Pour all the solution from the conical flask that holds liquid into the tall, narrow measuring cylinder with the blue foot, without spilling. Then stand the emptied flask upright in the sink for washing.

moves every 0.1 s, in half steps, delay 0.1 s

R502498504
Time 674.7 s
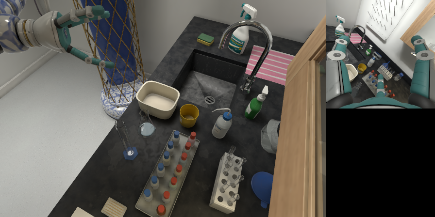C556 R466566352598507517517500401142t500418647i571541647m429541647e370575399

R502502504
R502512504e499514497
R501528506e499530497
R501546506e498546499
R501560503e498558499
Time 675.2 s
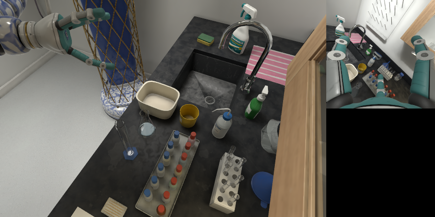C556 R467568352598507517517500402142t500418647i571541647m429541647e370577399

R501560503e498560499
R502558504e499560497
R502556504e499560497
R502558504e499560497
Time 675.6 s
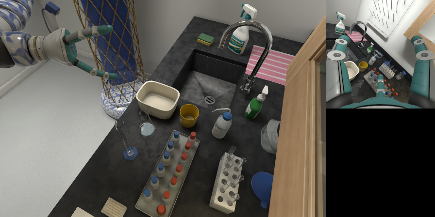C556 R466578352598507517517500402142t500418647i571541647m429541647e370586399

R502556504e498558499
R501556503e498558499
R501552503e497554498
R501552503e497554498
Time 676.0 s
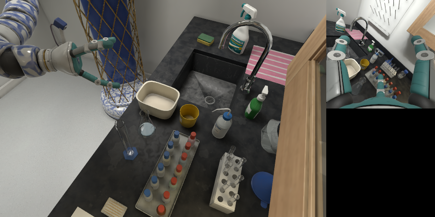C556 R467588352598507517517500402142t500418647i571541647m429541647e370596399

R502546504e498550496
R501532506e498538496
R501516506
hold
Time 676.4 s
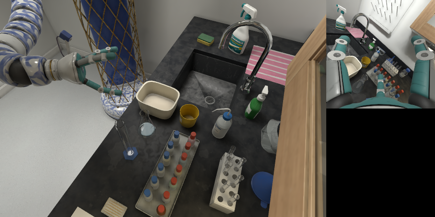C556 R466596352598507517517500402142t500418647i571541647m429541647e370605399

hold
hold
R507508507495502504500t500509500i492495500m508495500
R512516510490502508500t500512500i490494500m510494500
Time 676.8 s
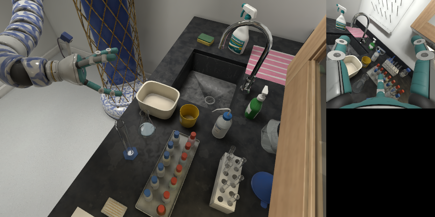C556 R467596352598507517517500401142t500421647i569540647m431540647e370605399

R519526514484504514500t500511500i491495500m509495500
R526536519478506519500t500508499i491495499m509495499
R528548523472508525500t500506500i497498500m503498500
R532552525469510527500t500505500i497498500m503498500e544498554
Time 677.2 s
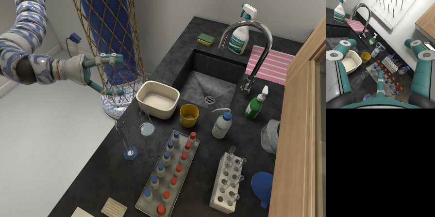C556 R470602354598518513515491402115t500434647i557533647m443533647e374606404

R527546521470508529500t500499501i495497501m505497501e548496551
R523538517472506525500t500509502i479488500m521488500e559506544
R519534514475506525500t500502500i498499500m502499500e576514541
R522540514474506526500t500504499i497498499m503498499e598522547
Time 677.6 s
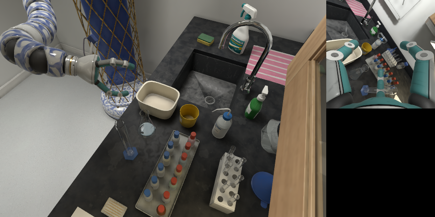C556 R474610357594533505513477404093t500440648i545526648m455526648e384607412

R521546516471504531500t500498498i509505499m491505499e610520550
R522550518469504535500e615510553
R522552518468502539500e614502552
R520550517468502539500e609494552
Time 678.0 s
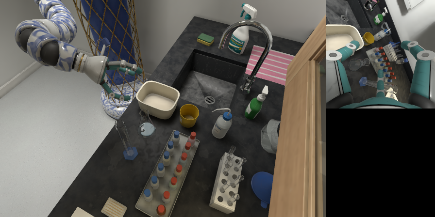C556 R477618358587549496516463408107t500438646i553530647m447530647e402610420

R519548514470500540500e602494548
R517544511469498542500e598496540
R515542510471496543500e591498536
R513538506471496543500
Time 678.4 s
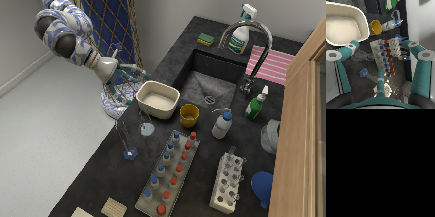C556 R478626359576563488524454414108t500438646i554531647m446531647e414609426

R514534504471496543500
R512532500471494543500
R513530499472494544500
R510530495476492546500e568488524
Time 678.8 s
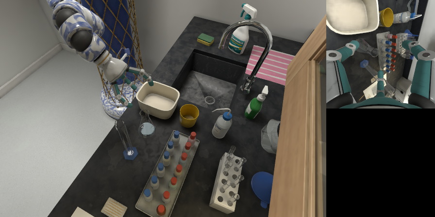C556 R480633359559578478540449424108t500438646i554531647m446531647e430610432

R508530491476492546500e565486524
R506530487480492544500e554484520
R503532483483494539500e539488513
R501530484486494529500e524494510
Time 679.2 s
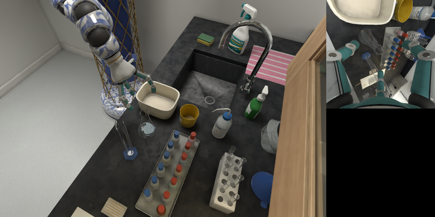C556 R479638358542586471554451432108t500438646i554531647m446531647e437608435

R500530486491496522500
R494518494
hold
R499504502
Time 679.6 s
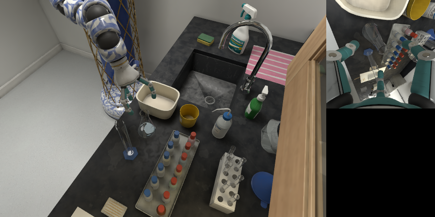C556 R479642355532589467561454435108t500438646i554531647m446531647e441608436

hold
hold
R501498503
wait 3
R501496506
hold
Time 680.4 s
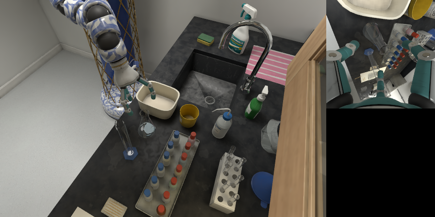C556 R478643355531589467561455435108t500438646i554531647m446531647e441608436

hold
R502498504
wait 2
R504510500t500510500i492496500m508496500
R507526497i490494500m510494500
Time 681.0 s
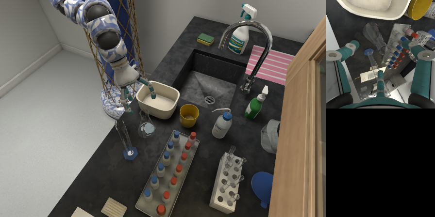C556 R479642355531589467561454435107t500439646i553531647m447531647e441608436

R509552494t500507500i491495500m509495500
R511574490t500501500
R511594490499500502500t500498501i496498500m504498500
R513608491t500511500i481489497m519489497
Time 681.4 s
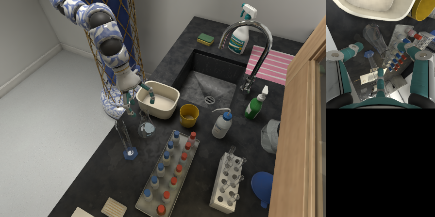C556 R480649354531589467561455435087t500447646i544525647m456525647e440612436

R510604492t500502500i499500500m501500500
R510594492t500502499i501500500m499500500
R508578495t500498500i509505501m491505501
R507558497
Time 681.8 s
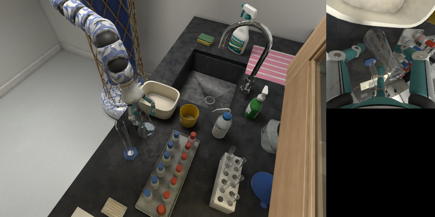C556 R481666352530589467562455435075t500451646i538522646m462522646e438621436

R507542497
R506532499
R504520500
R502510501
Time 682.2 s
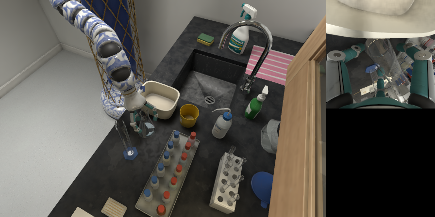C556 R482675351531589467561455435082t500451647i543524647m457524647e437626435

hold
hold
hold
Rt500505500i496498500m504498500
hold
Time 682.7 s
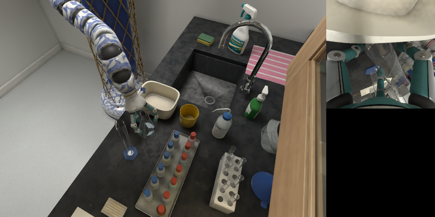C556 R482676351531589467561455435082t500451647i543524647m457524647e437627435

Rt500505500i496498500m504498500
Rt500505500i496498500m504498500
Rt500505500i496498500m504498500
Rt500505500i496497500m504497500
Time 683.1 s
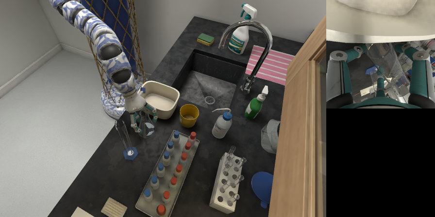C556 R482676351531589467561455435070t500458647i538522647m462522647e437627435

Rt500505500i496497500m504497500
Rt500505500i499500500m500500499
Rt500505500i500501500m500501500
Rt500502500
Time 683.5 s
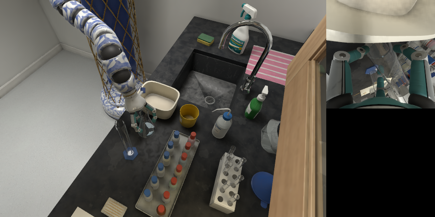C556 R482676351531589467561455435064t500463647i536520647m464520647e437627435

Rt500512496i483490495m518490495
Rt500523491i467481486m533481486
R502496501t500531485i458476476m542476476
R502484501500498500500
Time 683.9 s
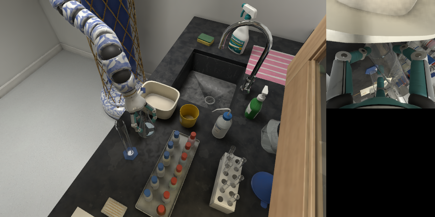C556 R482676351531589467561455435057t500469645i534519646m465519646e437626435

R500472500497496501500t500527488i459478477m542478477
R496456495494488506500t500525489i458479477m542479477
R494446491488480511500i458479476
R492434486483470515500t500524490i458480476m542480477
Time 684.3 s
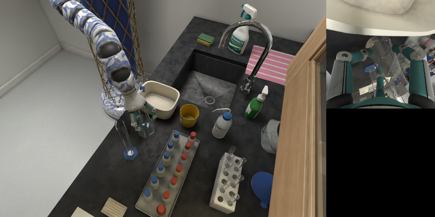C556 R482673351531589467563455437054t500472644i534518646m466518646e437625434

R493428484480464521500e507456488
R496422481479462522500e506448483
R501420479478462524500
R507418478478460524500t500523489i457481476m543481476
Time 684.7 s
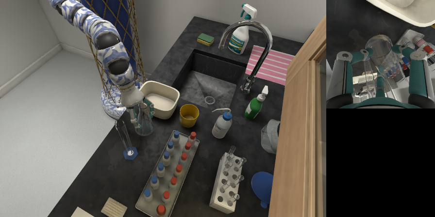C556 R481661347528589463579457457054t500472644i534518646m466518646e438616432

R510420476480460525500
R513420475480460525500
R517420477480460525500
R520416475480460525500
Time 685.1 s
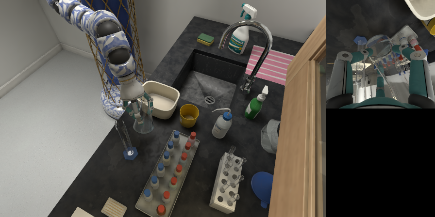C556 R482648343524588459592466481054t500472644i534518646m466518646e440607429

R523414474480462525500t500523490i456482475m544482476
R526416474481462526500
R526414474480462528500
R527414472482462529500
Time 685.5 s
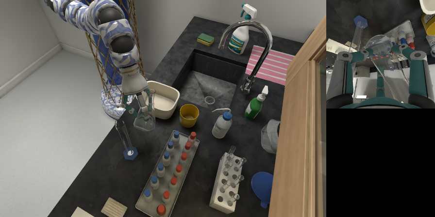C556 R486635338521586454598479504054t500473644i534518646m466519646e440596423

R528412470483462527500t500521491i455482475m544481475e497418453
R527414465485462528500e508422450
R525412457483462527500e515428453
R519418448484462530500e523432448
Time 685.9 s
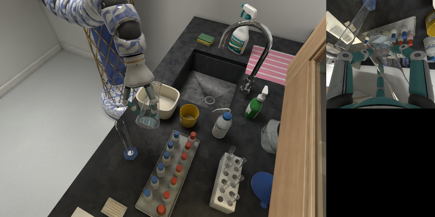C556 R490623333518585451597494524054t500472644i534518646m466519646e440586418

R509422437484462530500e519434451
R493440432484462530500t500520492m545482475e501436446
R480452426484462530500e481432448
R468474428485464531500e472438451
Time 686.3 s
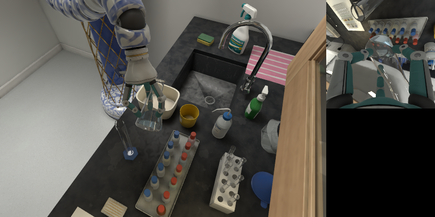C556 R491611321514583446588515546054t500472644i534518646m466519646e441572408

R463490432484464533500
R461498435484464533500
R459506441486464534500t500519492i455483474
R461510445488464535500e479460470
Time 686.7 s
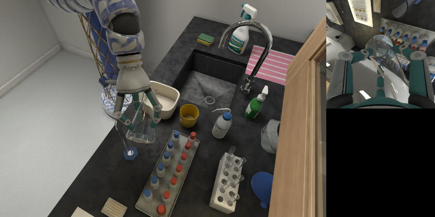C556 R485609310511581442572534560054t500472644i534518646m466519646e437564401

R464514449488464535500
R463516453488464535500
R464518456488464535500t500518493i455484475m545483475
R463522460489466536500
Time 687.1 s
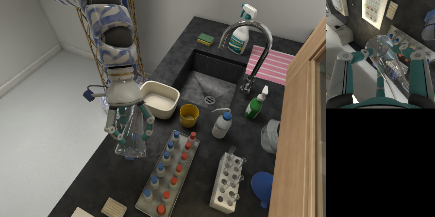C556 R479612301507579439551550570054t500472644i534519646m466519646e434557397

R467524463489466536500
R468528468489466536500
R470530472489466536500
R472530477490470534500t500517494m545484476
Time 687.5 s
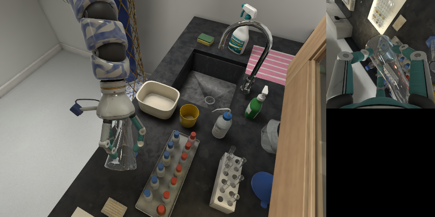C556 R474616294504576435526562574054t500473644i534519646m466519646e435553395

R478526486493474531500
R484524495494478525500
R488518500494484520500i454485475m546484475
R492512505497490512500
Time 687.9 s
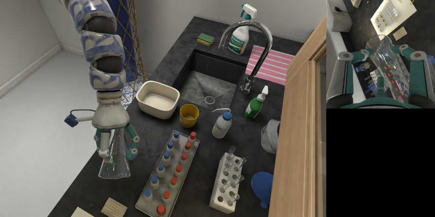C556 R470620291501574433505567574054t500473645i534519646m466519646e435554395

Re485624502
Rt500515494i455485476m545485476e483624501
Re483626501
Ri455485475e483626501
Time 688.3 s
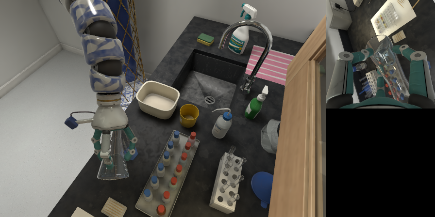C556 R469622291500573432500568573054t500473645i534520646m466519646e435554395

Rm546485475
R500496504t500514494
hold
hold
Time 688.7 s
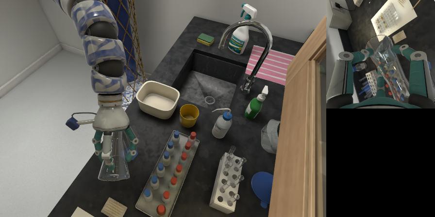C556 R470622291500573432499568573054t500473645i534520646m466520646e433568395

Rt500514495m545486476
Rt500513495i454486475
hold
R502496504493498500500
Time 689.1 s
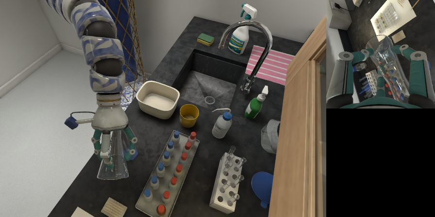C556 R469622291500573432500568573054t500473645i534520646m466520646e433570395

R503494507487496499500m546486475
R501490513478496498500e475558529
R499488516471498498500t500512495e470560536
R501484517465500499500e475554543
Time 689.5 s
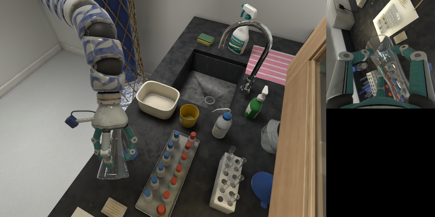C556 R469621291502568427499573568054t500473645i534520646m466520646e429578399

R503486518462500500500t500512496e480560547
R503486518461500499500e487572551
R504484517461498499500t500511496i454487475m546487475e493582552
R505478515463498498500e506586551
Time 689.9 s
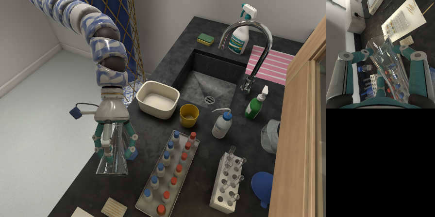C556 R469619293502552414499586552054t500473645i534520646m466520646e427589407

R505482515468498499500e515588547
R500484512474500500500e520578543
R500486512478500501500e525570535
R498490511483502501500e524556529
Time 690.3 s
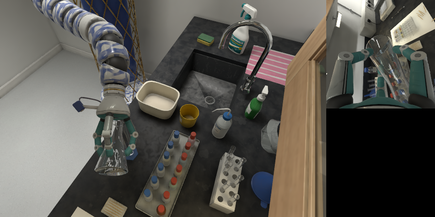C556 R470616295503537407500593537054t500473645i534520646m466520646e429601415

R497492508486502500500e518544523
R500494507488502500500e516534515
R499494506
R501492506493500500500
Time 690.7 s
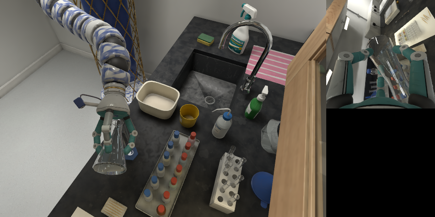C556 R469615295502530405500595530054t500473645i534520646m466520646e432607418

R501492506493500500500
R503494507
R501494506494500501500
R501494506494500501500
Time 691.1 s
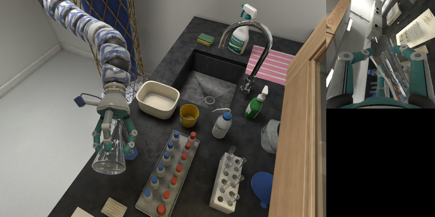C556 R469614296502527404500596527054t500473645i534520646m466520646e433609419

R501494506493500500500
R501494506
R501494506494500499500
R501492506496500500500
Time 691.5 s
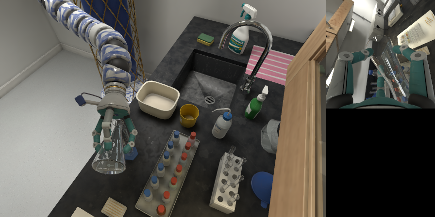C556 R469614296503524403499597524054t500473645i534520646m466520646e433611420

R501492506494500501500
R501492506494500501500
R501492506493500500500
R501494506
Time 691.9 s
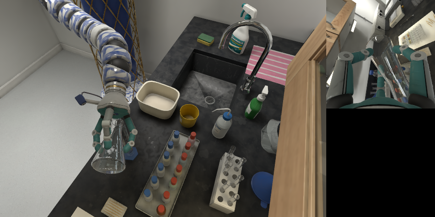C556 R469613296503521402499598521054t500473645i534520646m466520646e434613422

R501494506493500500500
R503494507
R503494507494500501500
R503494507496500500500
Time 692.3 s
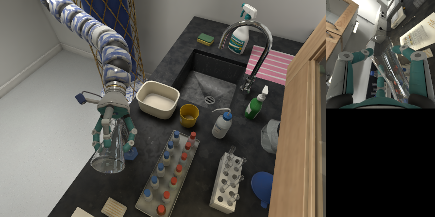C556 R469612297503518402500598518054t500473645i534520646m466520646e435615422

R501494506494500499500
R500494504493500500500
R500494504
R501494506494500501500
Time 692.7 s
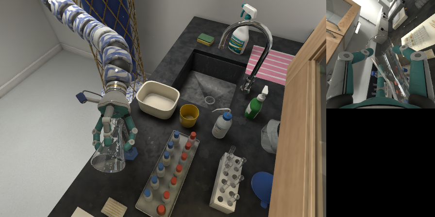C556 R469611297503515401500599515054t500473645i534520646m466520646e436617423

R502494508496500500500
R502494508494500499500t500510497
R500492507493500500500
R500492507490500501500
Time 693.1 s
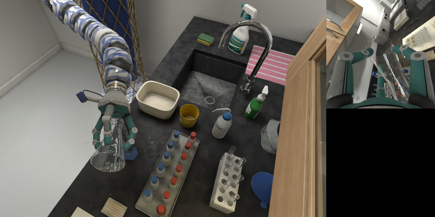C556 R469611298503512401500599512054t500473645i534520646m466520646e436619425

R502490508488500500500
R503490511486500500500
R503486511481500500500
R503486514478500501500
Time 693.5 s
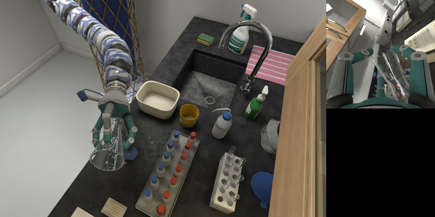C556 R469610298503507400500600507054t500473645i534520646m466520646e437622426

R500486514478502501500
R499486516478502501500
R499486516478500501500
R502488515481500500500
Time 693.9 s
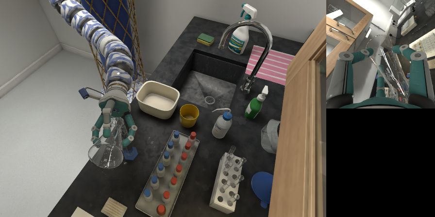C556 R469607300502495400500600495054t500473645i534520646m466520646e439631428

R503490514484500499500
R503492511488500500500
hold
hold
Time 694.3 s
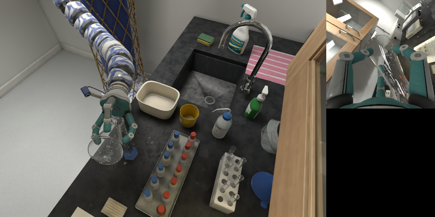C556 R469606302503487401500599487054t500473645i534520646m466520646e439635429

hold
hold
hold
hold
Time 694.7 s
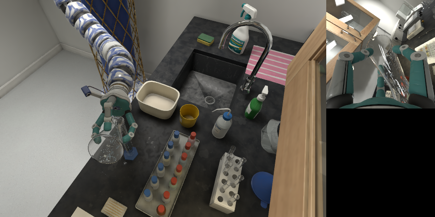C556 R469606302503486401500599486054t500473645i534520646m466520646e439635429

hold
hold
hold
hold
